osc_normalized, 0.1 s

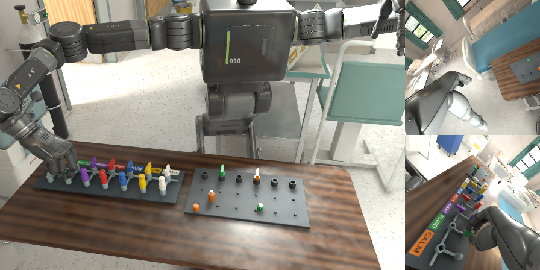R 395 -537 919, 0 1 -100, 29 96 1, 4, tips 8 36 123, 24 56 125, 5 55 125, -10 43 55, -22 42 51. L 353 267 1226, 0 0 -100, -100 0 0, 96, tips 15 12 123, 21 -106 124, 4 -106 125, -13 -107 122, -28 -104 102. Base. Camera 1052 -239 1476, -82 8 -57, 9 100 0

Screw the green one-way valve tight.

[0.000, 0.000, 0.000, 0.000, 0.000, 0.000, 0.87, 0.000, 0.000, 0.000, 0.000, 0.000, 0.000, 0.000, 0.009, 0.001, 0.000, 0.000, 0.000, 0.000, 0.000, 0.000, 0.001, 0.002, -0.001, 0.000, 0.000, 0.000, -1.00, 0.000, 0.000, 0.000, 0.000, 0.000, 0.000, 0.000, 0.000, 0.000, 0.000, 0.000, 0.000, 0.000, 0.000, 0.000, 0.000, 0.000, 0.000]
